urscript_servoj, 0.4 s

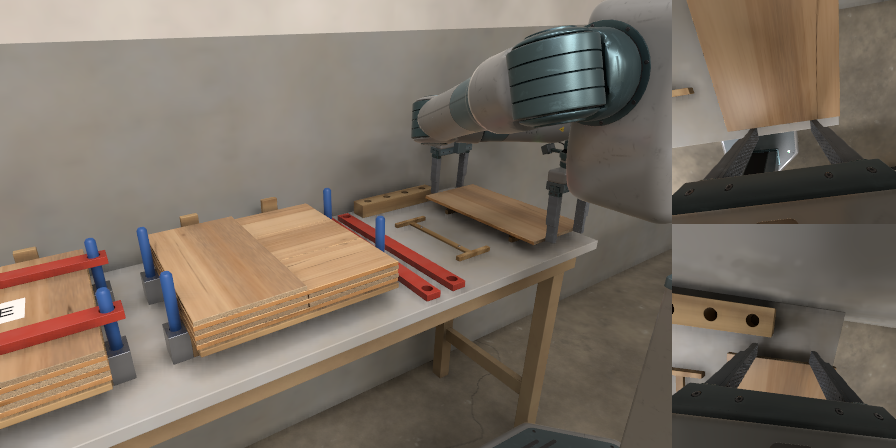R joints 77 26 -90 70 -101 79 -137, 734 -187 46, 4 0 -100, 4 -100 0, 96. L joints 73 -14 -101 103 -106 86 121, 319 -205 43, -4 0 -100, 4 -100 0, 96. Torso joints 681. Base. Camera -341 779 524, 82 -43 -39, -47 -88 -2
servoj([1.3442, 0.4477, -1.5650, 1.2161, -1.7658, 1.3840, -2.3982]) # right
rq_move(64) # right
servoj([1.2752, -0.2404, -1.7662, 1.7948, -1.8451, 1.4988, 2.1126]) # left
rq_move(63) # left
set_torso([0.681])
set_base([0.000, 0.000, 0.0000])

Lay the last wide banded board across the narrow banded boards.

servoj([1.4593, 0.4758, -1.5271, 1.2910, -1.6698, 1.5387, -2.3530]) # right
rq_move(65) # right
servoj([1.4138, -0.2186, -1.6181, 1.8993, -1.7220, 1.6104, 2.1452]) # left
set_base([0.000, 0.000, -0.0005])
